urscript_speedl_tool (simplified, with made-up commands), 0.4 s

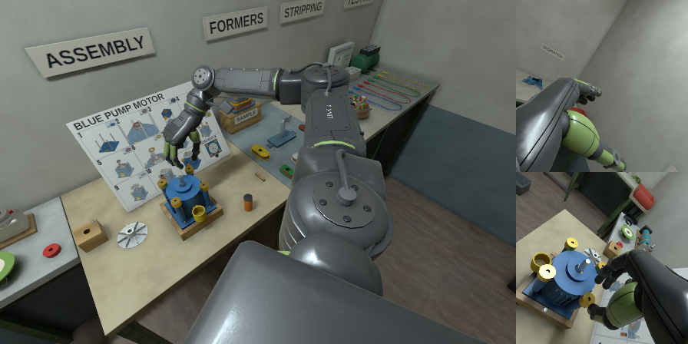R -203 432 474, -6 100 -6, -72 -8 -69, 31, tips 15 24 124, 23 70 125, 6 70 125, -10 40 66, -22 39 60. L -516 15 -209, -75 16 64, 66 29 69, 96, tips 15 12 123, 21 -106 124, 4 -106 125, -13 -107 122, -28 -104 102. Base. Head -65 45. Camera 1427, 0 71 70, 100 0 0

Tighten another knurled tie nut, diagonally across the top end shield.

right: speedl(in_tool([0.077, 0.088, -0.041, 0.03, -0.06, 0.91]), a=5)
right: rq_move(172)
right: set_thumb([0.000, 0.000, 0.000])
right: set_index([0.000, 0.000, 0.000])
right: set_middle([0.000, 0.000, 0.000])
right: set_ring([0.000, 0.000, 0.000])
right: set_little([0.000, 0.000, 0.000])
left: speedl(in_tool([0.000, 0.000, -0.001, 0.00, 0.00, 0.00]), a=5)
left: rq_move(0)
left: set_thumb([0.000, 0.000, 0.000])
left: set_index([0.000, 0.000, 0.000])
left: set_middle([0.000, 0.000, 0.000])
left: set_ring([0.000, 0.000, 0.000])
left: set_little([0.000, 0.000, 0.000])
set_base([0.000, 0.001, 0.001])
set_head([0.00, 0.00])
